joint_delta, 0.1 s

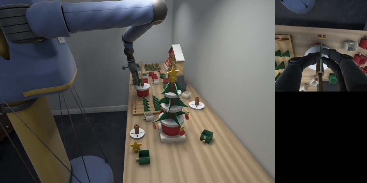R joints 94 -2 -111 104 -70 -11 118, 600 220 129, 16 3 -99, 21 98 6, 0, tips 0 -11 175, 15 9 177, -15 9 178. Torso joints 793. Base. Camera 356 -969 611, 18 88 -43, 97 -23 -6

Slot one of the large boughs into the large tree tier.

R496500498498502497498500t500518491i500485493m500484493 B500500500
